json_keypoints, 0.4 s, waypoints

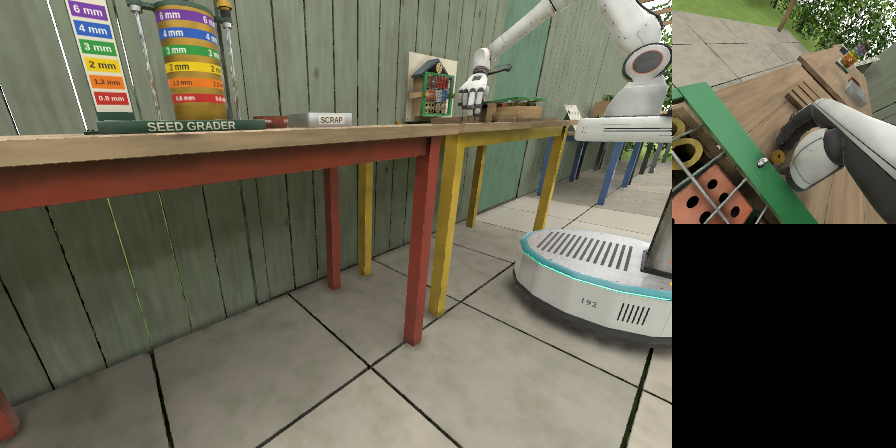R 565 167 826, 0 -2 -100, -19 98 -2, 39, tips 20 37 177, 33 97 178, 9 97 178, -14 57 94, -30 55 85. Base. Camera -26 1587 807, 70 -63 -33, -67 -74 -2
{"arm": {"points": [565.2, 169.5, 945.5, 570.9, 137.8, 826.2, 559.9, 195.8, 824.9], "thumb": [20.1, 36.7, 176.6], "index": [33.4, 96.9, 177.7], "middle": [8.9, 97.1, 178.0], "ring": [-14.1, 57.1, 93.8], "little": [-30.5, 55.4, 84.8]}, "base": [0.0, 0.0, 0.000]}

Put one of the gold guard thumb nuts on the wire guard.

{"arm": {"points": [564.7, 164.1, 943.1, 569.1, 142.4, 823.0, 560.8, 186.9, 823.2], "thumb": [21.4, 44.3, 176.5], "index": [33.4, 90.4, 177.8], "middle": [8.9, 88.7, 178.0], "ring": [-14.2, 57.1, 93.9], "little": [-30.1, 55.4, 84.9]}, "base": [0.0, -0.1, 0.000]}
